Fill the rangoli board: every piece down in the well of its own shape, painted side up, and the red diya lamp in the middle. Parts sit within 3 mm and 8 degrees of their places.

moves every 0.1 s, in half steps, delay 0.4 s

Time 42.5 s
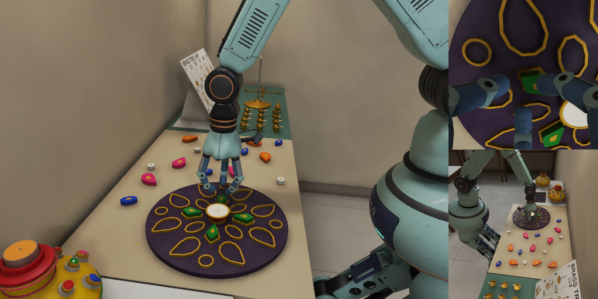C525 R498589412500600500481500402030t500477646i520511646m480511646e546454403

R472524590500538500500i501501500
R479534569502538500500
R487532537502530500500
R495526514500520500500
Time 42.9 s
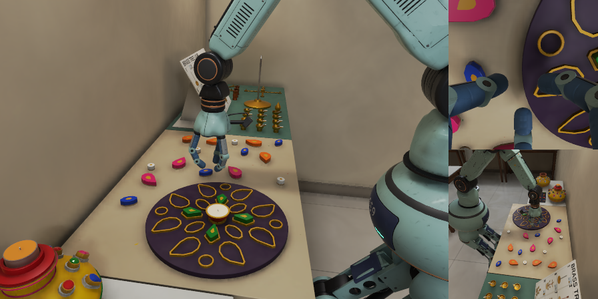C525 R491588436500600500455500411033t500475647i521512646m478512647e544460413

R500514502500510500500
R500504500
hold
hold
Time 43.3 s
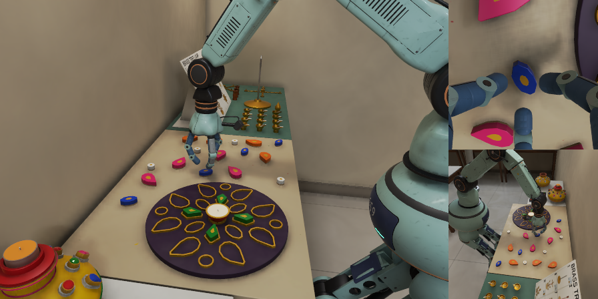C525 R488595446501600499436500423034t500475647i522513646m478513647e540467420

R500512498502498500500t500499500i501500501m499500500
R500522498
R500522500500498500500i501500500
R500518500t500499500
R500510500
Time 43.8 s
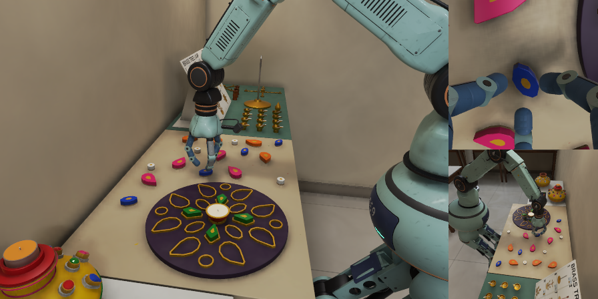C525 R488595446500600500435500424034t500475647i522513646m478513647e539468420

hold
hold
R500502500t500506500i496498500m505497500
hold
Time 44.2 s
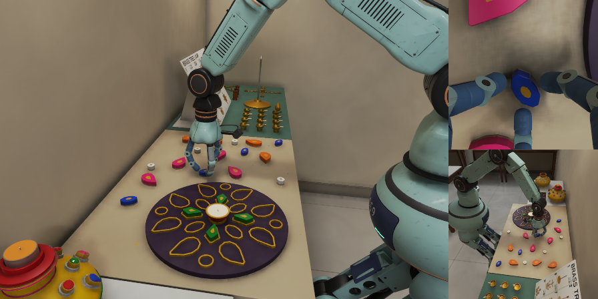C525 R488600445500600500436500423036t500474647i523513647m477513647e538470420

R500502500t500506500i496498500m505497500
R500502500t500506500i496498500m506497500
Rt500506500i496498500m506497500
R500498500t500503499i496498499m504498498
R500488500t500506496i491495495m509495494
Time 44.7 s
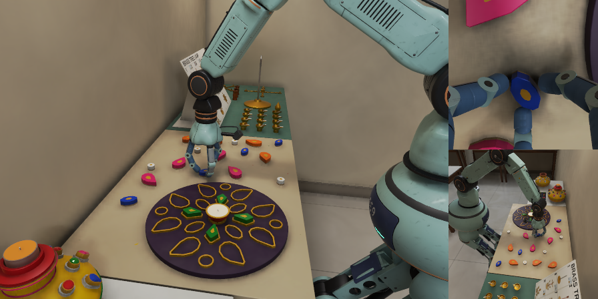C525 R488600445500600500436500423029t500478647i520512647m480511647e538470420

R502476498500498500500t500510494i485491492m514492491
R507460488500496500500m514493492
R512446473500494500500
R526450442500490500500
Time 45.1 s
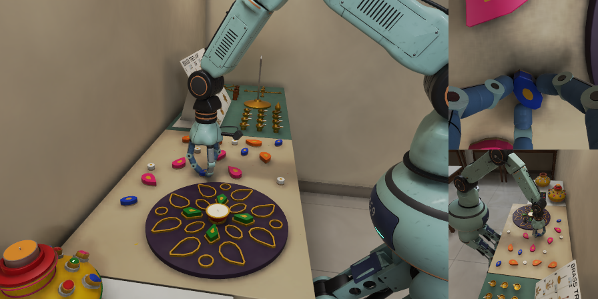C525 R488600445500600500436500423024t500482647i519511647m483509648e538470420

R542464413500488500500m513495494
R549480395500486500500
R552494389498486500500
R551504391498486498500
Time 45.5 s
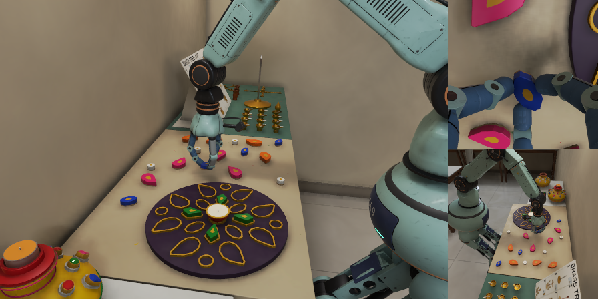C525 R490592442500600500438500421022t500482646i518510646m484508646e541464417

R549508395500484498500
R538516416500486500500
R530526436498486500500
R519528463498488498500
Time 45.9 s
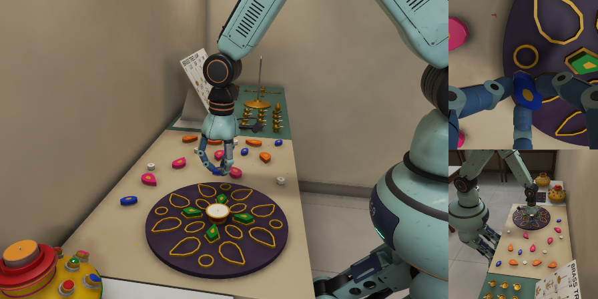C525 R501587418499600500448500415022t500482646i519510646m484509646e549452403

R507522484498492500500
R500512496
hold
hold
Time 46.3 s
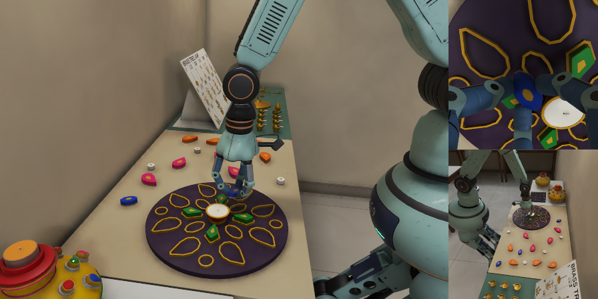C525 R509590402500600501457500410022t500482646i519510646m484509646e549451398

hold
R498506502498496494500i485492492m514496494
R498510504497494490500
R498512504497496492500
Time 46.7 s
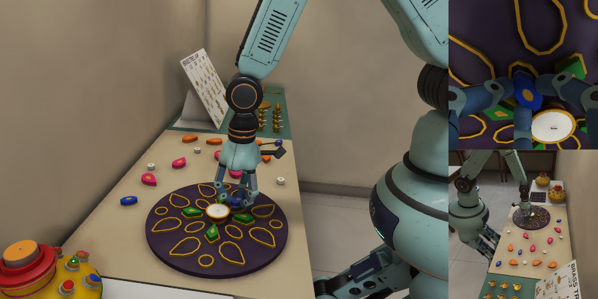C525 R509593400500600500460500408022t500482646i519510646m484509646e547452397

R498512502498498498500
R500512500
R500508500
R500504500
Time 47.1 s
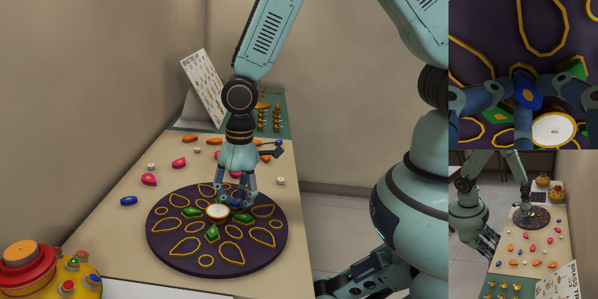C525 R509595400504600498462500407022t500483646i519510646m484509646e545455398

hold
hold
Rt500506498i489494495m510497496
R500498500t500502499i496498498m504499498
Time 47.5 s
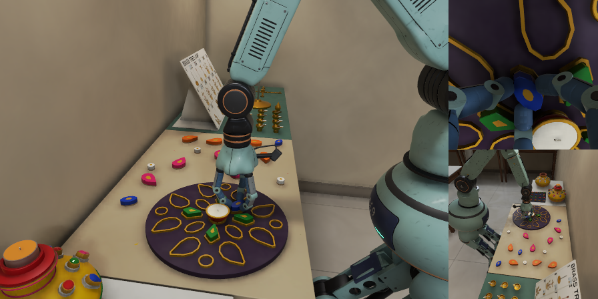C525 R509597400505600498463500407022t500483646i519510646m484509646e544456398

R500496500t500499500i501500500m499501500
R500494500t500497500i502502500m497502500
R500486500t500496500i503502500m497502500
R496478500
R480466501502502504500t500497500i501500500m498501500
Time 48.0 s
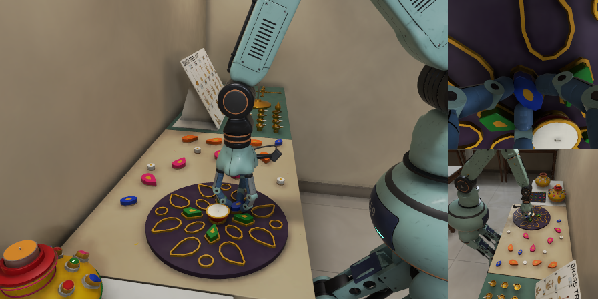C525 R509597400505600498463500407023t500482646i519511646m484509646e544456398

R456460505505506508500t500498500i499500500m498501500
R421466509504512506500t500498500
R393480511502514502500
R379494512500514500500
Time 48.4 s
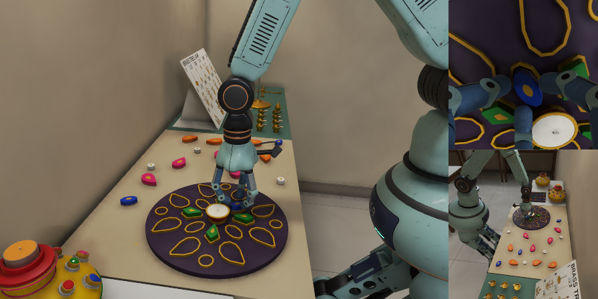C525 R508593401504600498462500407031t500478646i522513647m481511646e547453398

R375498512500514502500
R377500512500514502500
R377502514500514502500
R377506514500514502500
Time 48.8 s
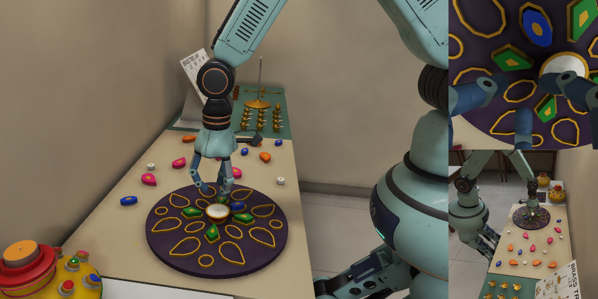C525 R489587403501600500455501411033t500476646i521512647m479512646e542458398

R383512512500514502500
R405524510500516502500
R433534506500514502500
R462532503500512502500
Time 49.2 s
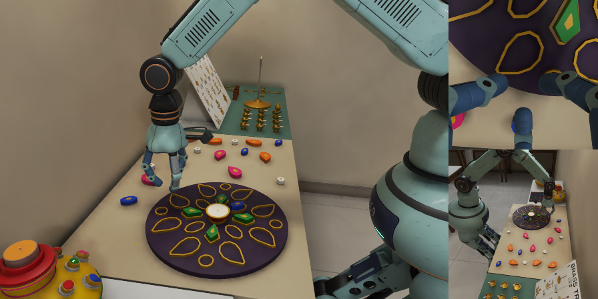C525 R462587406501600500445501416033t500476646i521512647m479512646e529475399

R484526501500508502500
R496514502
R500506500500502502500
R500500500
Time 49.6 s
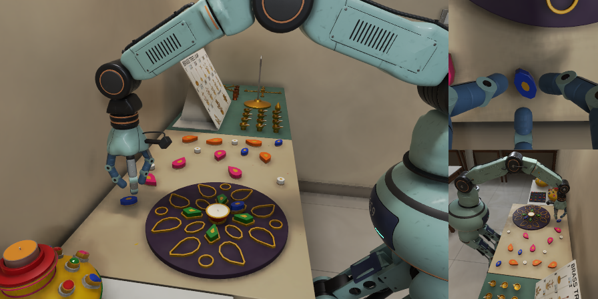C525 R445592407501600500437501422033t500476646i521513647m479512646e522492400

hold
R500502500t500498500i502501500m498501500
R500512500500498500500
R500520500500496500500
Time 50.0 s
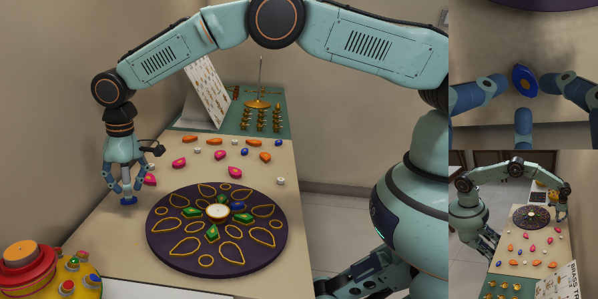C525 R442595408500600500434500425033t500476646i521513647m479512646e521496400

R500522500
R500518500
R500510500
hold
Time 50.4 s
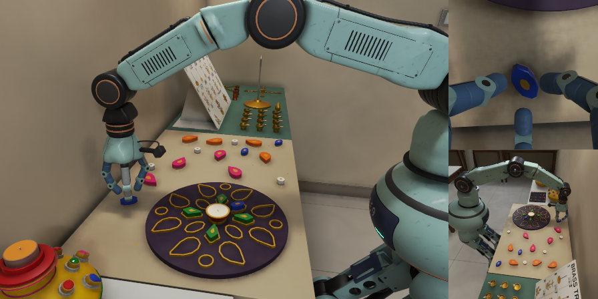C525 R442597408500600500435500424036t500474646i522513647m478513646e520497400

hold
R500502500t500504500i496497500m504498500
hold
R500502500t500504500i496497500m504498500
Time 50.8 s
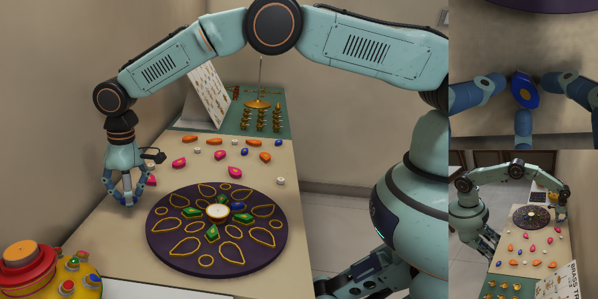C525 R442600408500600500435500424037t500474646i523514647m477513646e520499400

Rt500504500i496498500m504498500
Rt500504500i496498500m504497500
R500498500t500504500i495498500m504497500
R500488500t500502499i496498498m503498498
R502478498t500506497i491495495m509495495
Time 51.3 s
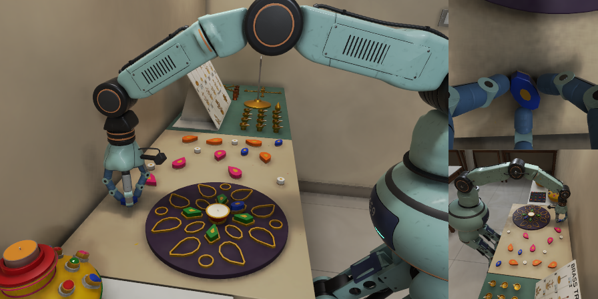C525 R442600408500600500435500424028t500478646i519511647m481511646e520499400

R511460493500496500500t500510495i486492492m514493492
R525446486500492500500
R554450468500490500500t500507497i489493495m510495495
R584464450500488500500t500504499i492494496m508498497
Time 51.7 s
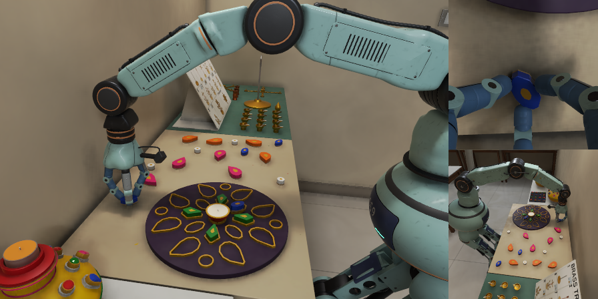C525 R443598408500600500435500424024t500480646i518510647m483509646e520497400

R600480441500486498500t500504498i491494495
R607492437500484498500t500505498i489493495m510499496
R604502439500484498500t500507497i488492494m511498495
R596508444500484498500m512498494
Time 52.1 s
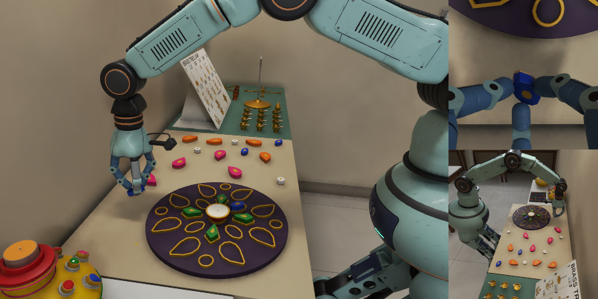C525 R454588401499600500441499419020t500482645i517510646m484507645e527479396

R581518451500484498500t500506498i489493495m510499496
R561526464500486498500t500507497i488493494m511498495
R535526480500488498500t500504498i491495496m507500497
R515522493500492498500
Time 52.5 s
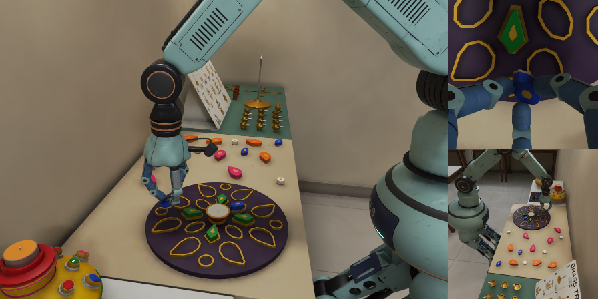C525 R476588387499600500451500413020t500482645i517509646m485507645e537463390

R504514498
hold
R500500500
hold
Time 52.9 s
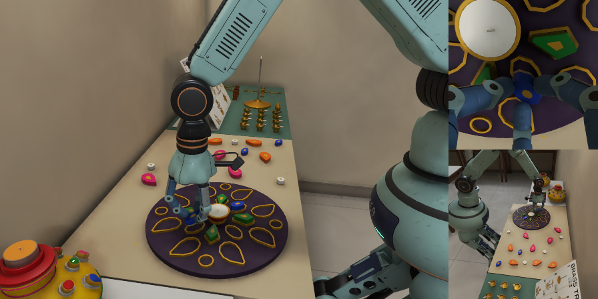C525 R485593382500600501459500409021t500482645i517509646m485507645e539462388

R500500500498498502500
R502504502495496514500
R504506504494494526500i490494495m508501497
R506508502494496526500
R502510502495498522500
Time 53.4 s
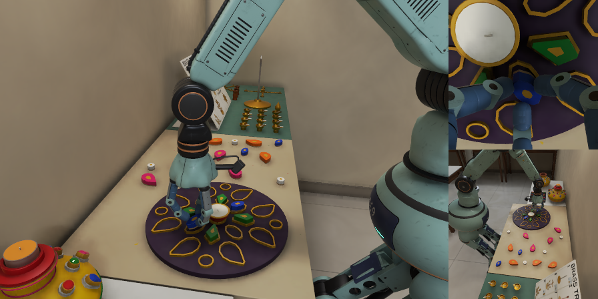C525 R485593382500600500460500408021t500482645i517509646m485507645e538462388

R500512502497500514500
R500510502
hold
hold
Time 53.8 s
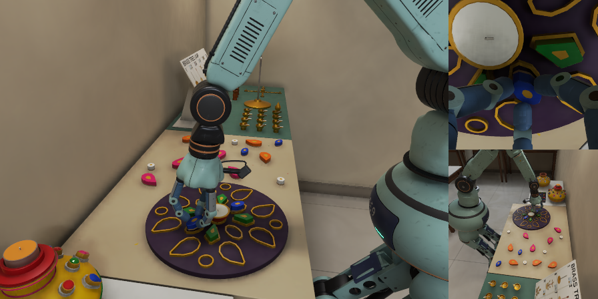C525 R486595382484599496464490407021t500482645i518509646m485508645e541459389

R500500500t500503499i492496497m506498498
Rt500501500i497499499m502499499
R500498500t500499500i501501500m499500500
R500494500t500497500i503502500m497502500
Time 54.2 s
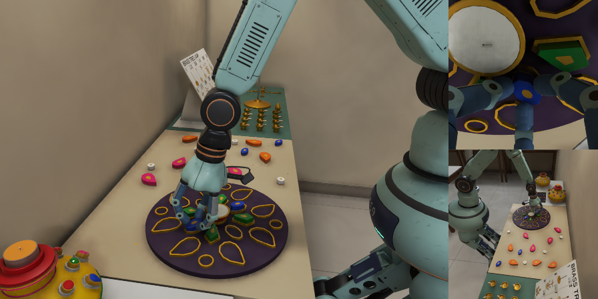C525 R486596383480598495464488407021t500482645i518509646m486509645e541459390

R500486500
R502478502500500498500
R505468518503502486500t500498500m497502500
R511462541506506474500t500498500i501501500m497501500
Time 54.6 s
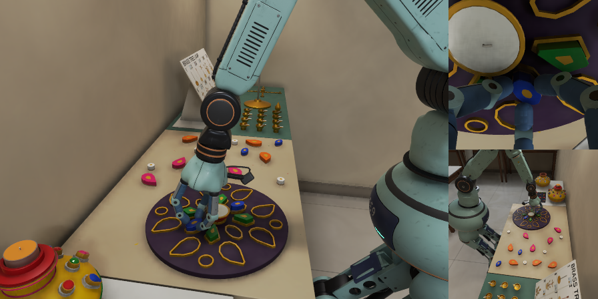C525 R486596383480598495464488408023t500481646i519510646m485509646e541459390

R521470570506510472500t500498501m497501501
R530482596505514478500t500498501
R537492611503516486500
R538498613500516496500m499500500
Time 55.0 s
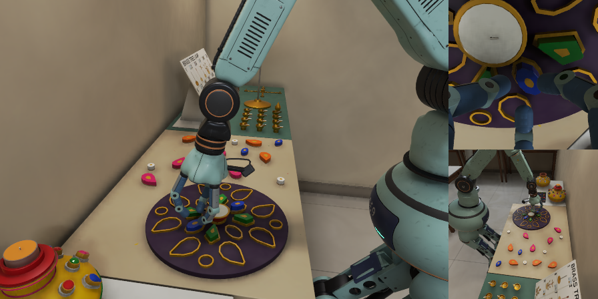C525 R487590386487599497462492408029t500478646i521511646m482511646e544456391

R540500617500514500500
R540500617502514500500
R540500617502516498500
R540500617502516498500
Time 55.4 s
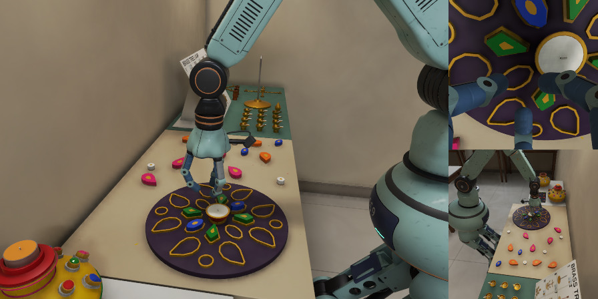C525 R494587407500600500452500412032t500476647i521512646m479512646e546454401

R540500617502514500500
R540500617502514500500
R540502615500516500500
R540502615500516500500
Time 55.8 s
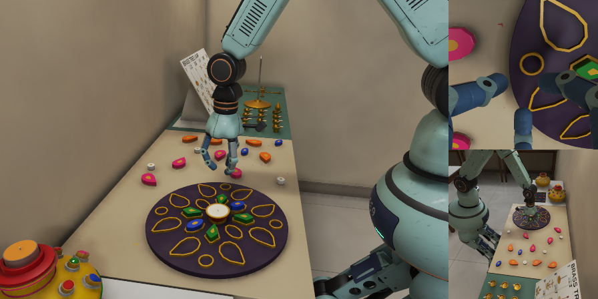C525 R503587432500600499442500419033t500476647i521512646m479512646e550454413

R539506611502516500500
R537512605502516498500
R528524584502514498500
R518534557502514500500
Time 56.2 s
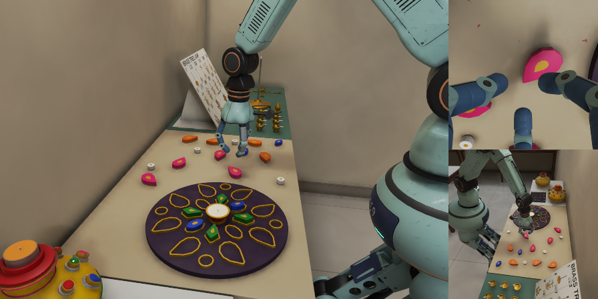C525 R511587455500600499434499425033t500476647i521512646m479512646e553455423

R510532531502512500500
R505524512502508500500
R500512502502504500500
R500504500500502500500
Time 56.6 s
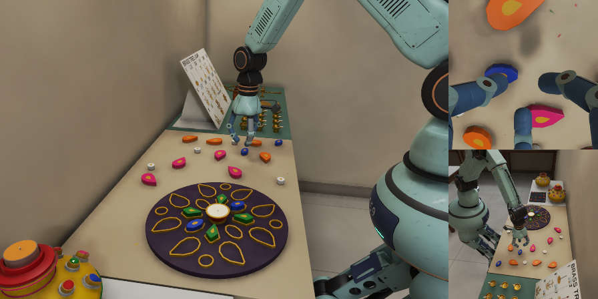C525 R519591479500600499425500434033t500476647i521512646m479512646e554462437

hold
hold
R498512498500498500500t500498500i501501500m498501500
R498522498500494500500
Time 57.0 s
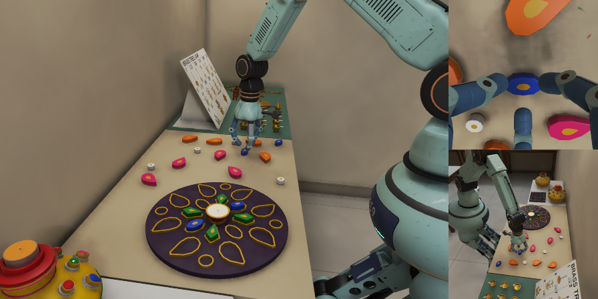C525 R520595481500600500421500438033t500476647i521512646m479512646e554464439

R500522500
R500518500
R500510500
hold
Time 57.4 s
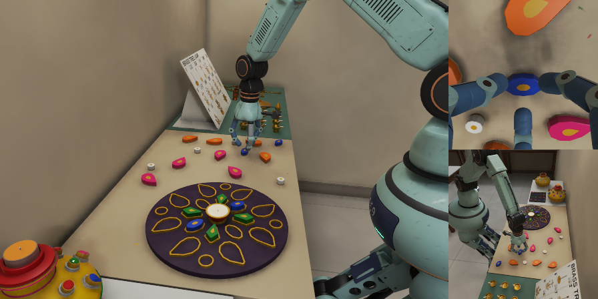C525 R520597481500600500422500437034t500475647i522512646m478512646e553466440

hold
R500502500t500505500i496498500m504498500
hold
R500502500t500505500
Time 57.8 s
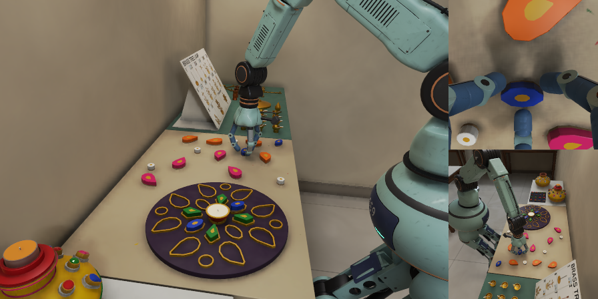C525 R520600481500600500423500436036t500474647i522513646m477513646e552467441

Rt500505500i496498500m504498500
Rt500505500i496498500m504498500
R500498500t500501500i496498500m501499500
R500490500t500503498i497498498m503498498
R500480500t500507497i492495496m509495496
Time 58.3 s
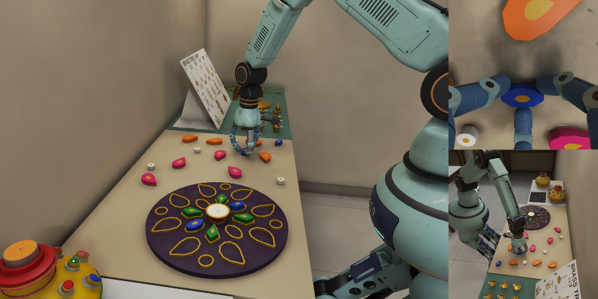C525 R520600481500600500423500436028t500478647i519511646m480511646e552468441

R497462492500494500500t500511495i488493493m514492493
R492450475500486500500t500511495i487493493m514492493
R480452446500476500500
R467462420500470500500
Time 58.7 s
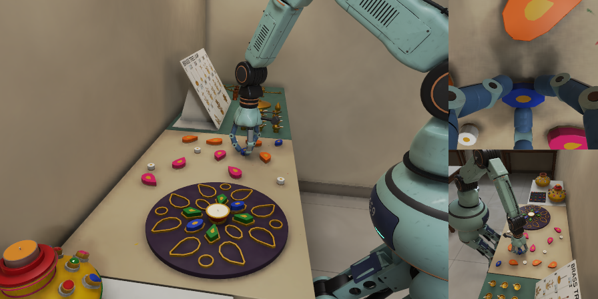C525 R520599481500600500423500436025t500480647i517510647m481511647e553466440

R460478403500468500500i488494494
R459490393500468500500
R457498389500468500500
R458500387498468500500
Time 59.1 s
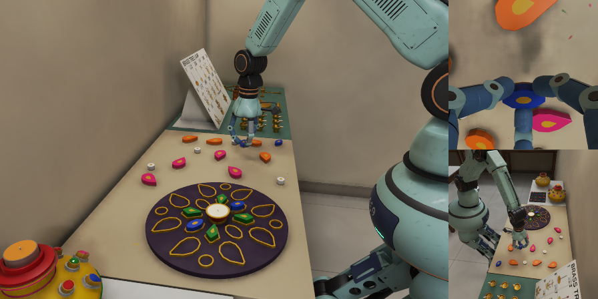C525 R517589473500600500432500426022t500482646i516509646m482511646e554458431

R457500389498468500500
R457500391500468500500
R457500391498468500500
R457500389498468500500
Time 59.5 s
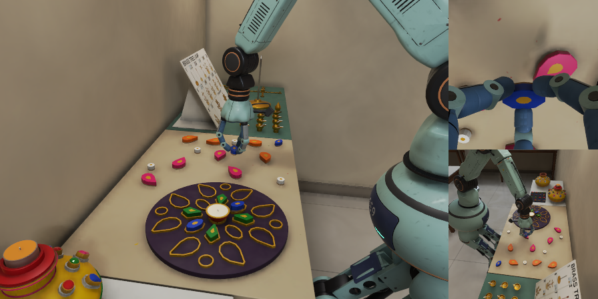C525 R507587450500600501452501412022t500482646i516509646m482511646e551455418

R461504395498468500500
R462510403498468500500t500509496i487495494m513491493
R469520422498468500500
R478526444500470502500
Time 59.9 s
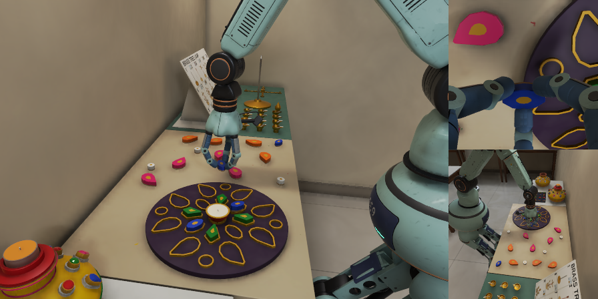C525 R498587425500600500475500403022t500482646i516509646m482511646e547455407

R488524469500474502500
R495520486498482500500
R500512496498492500500
R500504500
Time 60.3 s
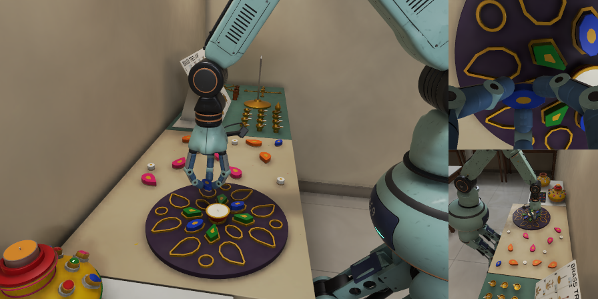C525 R491590406501600500500500400022t500482646i516509646m482510646e542459399

hold
hold
R500504502500498500500
R500510502
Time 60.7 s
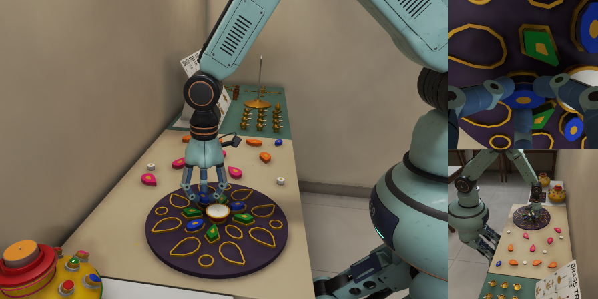C525 R489594403500600500511500401022t500482646i516509646m482510646e540460398

R500512502
R500512502
R500512500
R500510500
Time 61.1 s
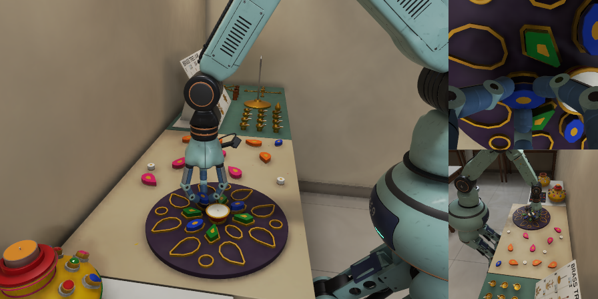C525 R489595403500600500512500401022t500482646i516509646m482510646e539461398

hold
hold
hold
Rt500505498i494497497m507496496
